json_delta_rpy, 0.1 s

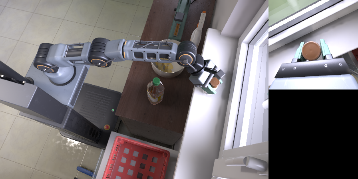R 93 -753 422, -23 -73 -64, -95 30 1, 41. Camera -267 -595 1237, 30 16 -94, 29 -95 -7

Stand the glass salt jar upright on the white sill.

{"arm": {"position": {"x": -0.1, "y": -0.1, "z": -2.5}, "grip": 0.35}}
